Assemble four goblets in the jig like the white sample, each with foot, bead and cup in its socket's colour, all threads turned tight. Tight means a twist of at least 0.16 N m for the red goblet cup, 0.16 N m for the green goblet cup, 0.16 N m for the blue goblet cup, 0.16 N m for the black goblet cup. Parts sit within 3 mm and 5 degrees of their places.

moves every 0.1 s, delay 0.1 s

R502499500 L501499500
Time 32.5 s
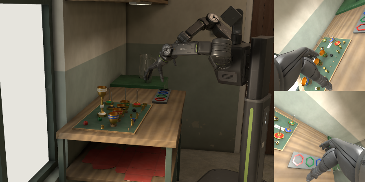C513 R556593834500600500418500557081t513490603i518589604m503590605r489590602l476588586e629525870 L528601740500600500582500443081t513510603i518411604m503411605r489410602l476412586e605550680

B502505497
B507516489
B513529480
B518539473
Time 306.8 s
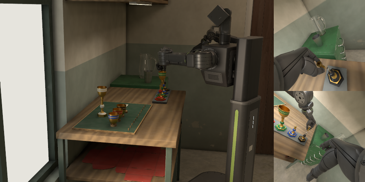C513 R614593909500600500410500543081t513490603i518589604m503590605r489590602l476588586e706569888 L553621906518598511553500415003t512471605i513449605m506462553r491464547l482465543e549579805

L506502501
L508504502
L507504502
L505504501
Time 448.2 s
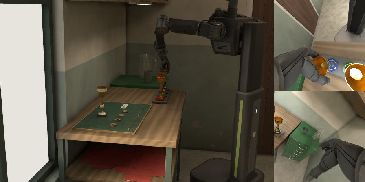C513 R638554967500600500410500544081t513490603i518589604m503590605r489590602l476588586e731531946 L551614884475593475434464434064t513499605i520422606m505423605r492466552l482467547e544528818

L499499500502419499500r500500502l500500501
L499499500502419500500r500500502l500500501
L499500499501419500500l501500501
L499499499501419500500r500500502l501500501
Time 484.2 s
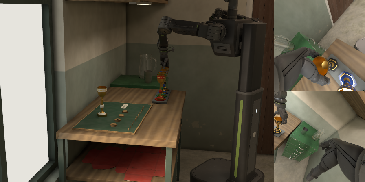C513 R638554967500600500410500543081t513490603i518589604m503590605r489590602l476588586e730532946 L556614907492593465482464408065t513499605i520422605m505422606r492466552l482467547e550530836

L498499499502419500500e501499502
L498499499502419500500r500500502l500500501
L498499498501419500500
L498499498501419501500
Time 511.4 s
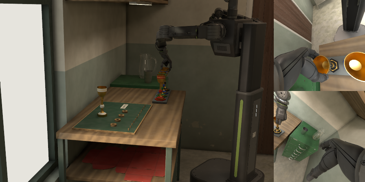C513 R638554967500600500410500543081t513490603i518589604m503590605r489590602l476588586e730532946 L555615907469594487413466463048t514490604i519428605m504430605r492464547l482465542e550543836

L500500497499512501500t494487498
hold
Lt493488498i500510500m502505499
hold
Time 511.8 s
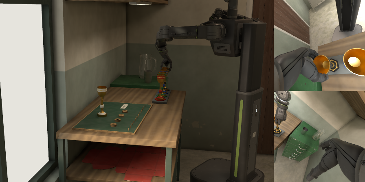C513 R638554967500600500410500544081t513490603i518589604m503590605r489590602l476588586e730532946 L555615908468594490411466471048t514490604i519428605m504431605r492464547l482465542e550544837

hold
Li501512499
Lt495491499i501509500m501504500
L501500497499500501500t498497500i500503500m501501500
L500500497499499501500t500501500i500499500m500499500
L500500497500497500500i500498500m500498500
L500499498500497500500t500501500i500498500m500498500
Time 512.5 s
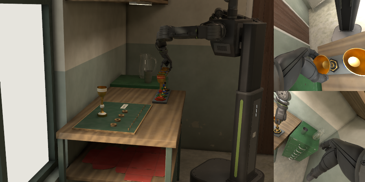C513 R638554967500600500410500543081t513490603i518589604m503590605r489590602l476588586e730532946 L555615907467594490410466471050t513491605i519427605m504430605r492464547l482465542e550544837

L500492498500500500500t500502500i500498500m500498500
L501483498500503500500t500507500i500495500m500495500r500501501l500501501
L501471498500504500500t500511500i500492500m501489500l501502502
L501462497500501500500i500494500r500502505l500501503e497479497
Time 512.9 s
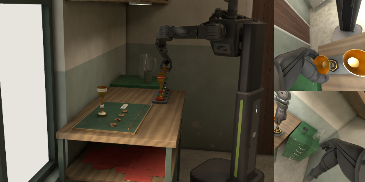C513 R638554967500600500410500543081t513490603i518589604m503590605r489590602l476588586e730532946 L555613907468594489411466470057t513494605i519423605m504426605r492464547l482465543e550543837

L504459493500490500500i501498500m501495500r500501504l500501503
L507461488500477500500t500501500l500501505
L512466480500460500500m500501500r500500502
L515470474500448500500e490467464
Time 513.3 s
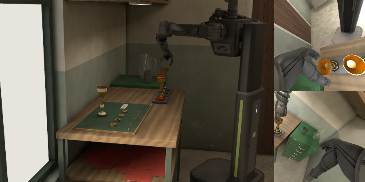C513 R638554967500600500410500543081t513490603i518589604m503590605r489590602l476588586e730532946 L556602906468594487413466464073t513503605i520418605m505417605r492466552l482467547e548536833

L517473470500441500500r500500502
L517476471500442499500l500500501
L515480475500450498500r500500502
L512485480500460498500
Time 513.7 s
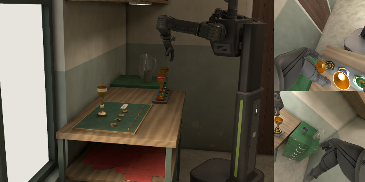C513 R638554967500600500410500543081t513490603i518589604m503590605r489590602l476588586e730532946 L561593897479594472448465422073t513503605i520418605m505418605r492466554l482467549e545525822

L508491487500474499500e501485488
hold
hold
hold
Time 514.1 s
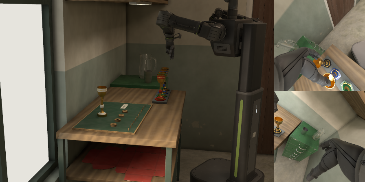C513 R638554967500600500410500543081t513490603i518589604m503590605r489590602l476588586e730532946 L565589892491594467478466409073t513503605i520418605m505418605r492466555l482467550e545519816

hold
hold
hold
hold
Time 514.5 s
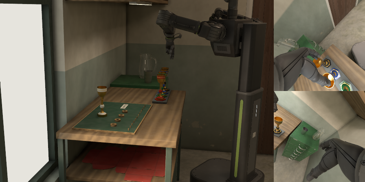C513 R638554967500600500410500543081t513490603i518589604m503590605r489590602l476588586e730532946 L565589892492594466479465409073t513503605i520418605m505418605r492466555l482467550e545519816

hold
hold
hold
hold
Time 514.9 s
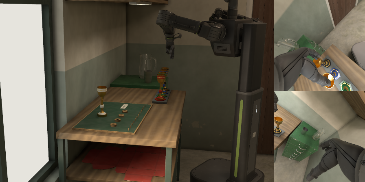C513 R638554967500600500410500543081t513490603i518589604m503590605r489590602l476588586e730532946 L565589892492594466479465409073t513503605i520418605m505418605r492466555l482467550e545519816

done
